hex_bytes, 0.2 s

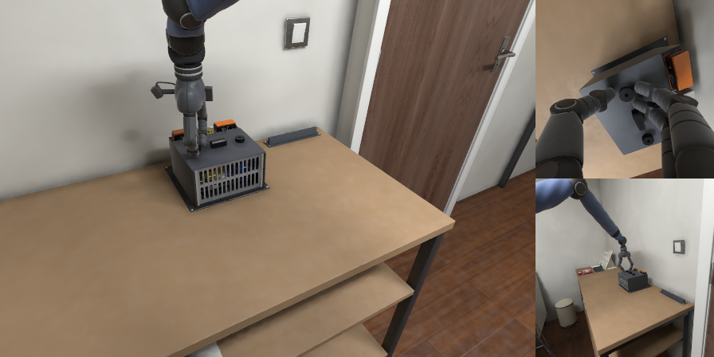R -164 443 790, -1 100 6, -4 -6 100, 30, tips 0 -27 176, 15 26 178, -15 25 178. Base. Camera 1388, 2 56 83, 100 -4 0

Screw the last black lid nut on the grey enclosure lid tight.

800800800800800800DB180082E8028007D18018007CC801800800800
